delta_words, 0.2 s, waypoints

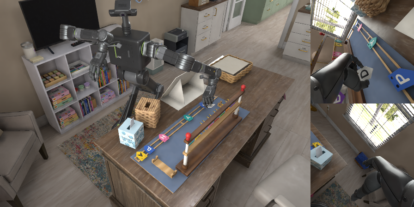R -324 689 1150, 0 100 1, -43 0 -90, 96, tips 15 -12 123, 21 106 124, 4 106 125, -13 107 122, -28 104 102. L 360 967 1203, 25 94 -23, 69 -1 73, 27, tips 15 -17 124, 16 -73 125, 7 -45 63, -10 -41 57, -22 -41 51. Base. Camera 1838, -1 62 78, 100 1 0

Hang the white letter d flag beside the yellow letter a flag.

R right 0 tipaway 0 L left 24 up 9 near 58 tipnear 7 tipright 7 close 15t501488498i501511498m500500500r501500501l500500499 B499500500
